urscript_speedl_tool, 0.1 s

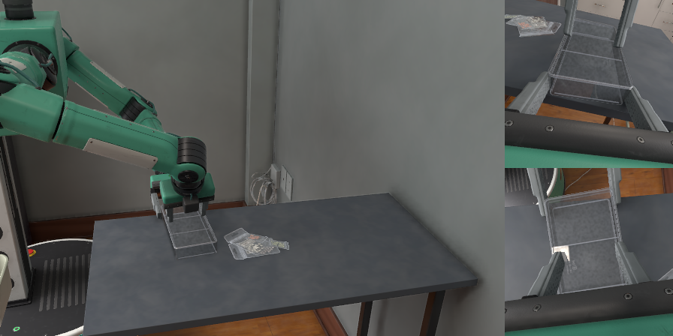R -139 572 976, -11 87 49, 95 -6 31, 65. L -166 608 1055, 31 24 -92, -95 0 -32, 94. Camera 1372, 1 42 91, 100 -2 0

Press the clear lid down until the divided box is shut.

speedl(in_tool([-0.003, 0.005, 0.012, 0.00, 0.00, 0.00]), a=5) # right
rq_move(107) # right
speedl(in_tool([-0.001, -0.004, -0.005, 0.00, 0.00, 0.00]), a=5) # left
rq_move(60) # left
